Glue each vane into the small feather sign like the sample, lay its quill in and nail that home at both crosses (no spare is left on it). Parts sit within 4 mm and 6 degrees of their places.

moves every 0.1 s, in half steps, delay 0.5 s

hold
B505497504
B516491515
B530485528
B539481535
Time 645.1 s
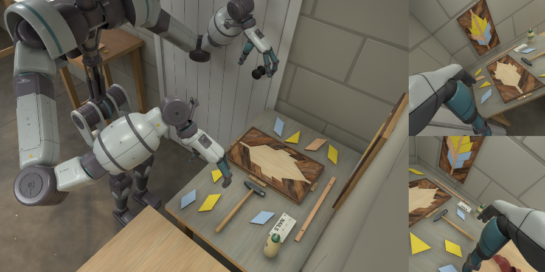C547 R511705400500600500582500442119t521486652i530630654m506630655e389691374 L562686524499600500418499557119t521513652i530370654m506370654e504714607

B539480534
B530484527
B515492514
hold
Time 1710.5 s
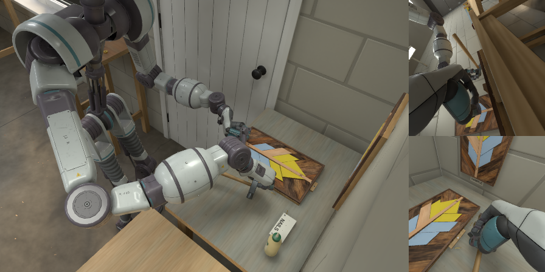C547 R558738413500596529589513457011t527541653i534570654m509575653e430687355 L559745477588507452546520587000t524450633i528436635m509444581e435747593

R500544500470510505500t501536484m499488494e535516527
R501542504476508503500e529516527
R499534504482506503500e523512522
R499524502488502503500
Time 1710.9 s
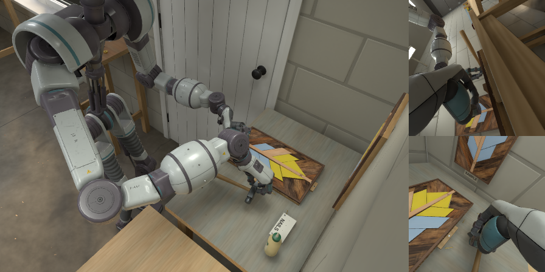C547 R558743410500600504585503447011t528541653i534570654m509575653e437687359 L559745477588507452546520587000t524450633i528436635m509444581e435747593

R498520501
R498514501
R501512502
hold
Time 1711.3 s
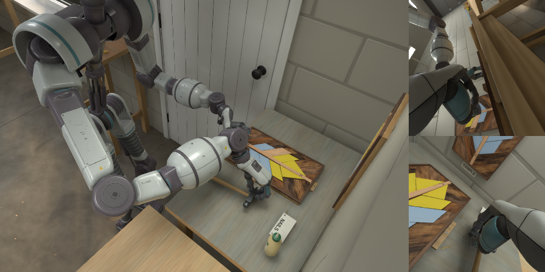C547 R558752410498599487581494442010t528542653i534570655m508575653e443690365 L559745477588507452546520587000t524450633i528436635m509444581e435747593

Rt500534485m500486494
R498498501
R498500501500502500500
hold
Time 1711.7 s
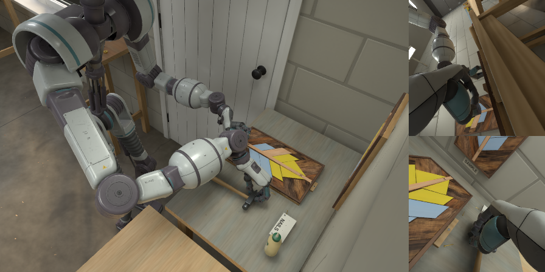C547 R558755410497599485581494442010t528542653i534570655m508576653e444692366 L559745477588507452546520587000t524450633i528436635m509444581e435747593

R500498500500500500500
R500500500
R500504500t499526490i497486495m499489495
Rt500509497i499495498m500496498
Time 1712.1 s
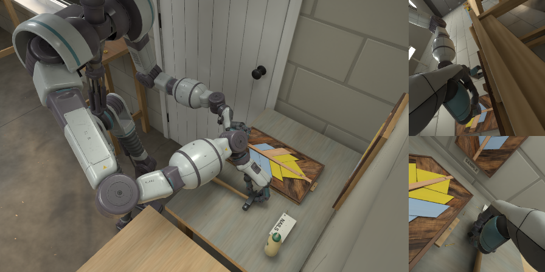C547 R558756410497599485581494442010t527543652i534571655m509576654e444692366 L559745477588507452546520587000t524450633i528436635m509444581e435747593

R500504500t500499500i500501500m500501500
hold
Rt500499500 L500500500
Rt500499500i500501500m500500499
Rt500497500i500503500m500502500
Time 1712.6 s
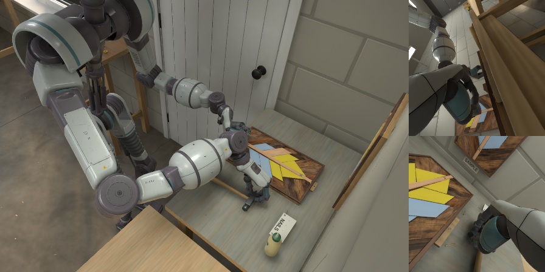C547 R558756410497599485581494442011t527542653i534571655m509577654e443692366 L559745477588507452546520587000t524450633i528436635m509444581e434747593

Rt499492500i500509499m500507500
Rt496487501i500516499m500511500
Rt495482501i499516499m500512500
R498504501t494482501i499509500m500507500
Rt495485501i500502501m500502501
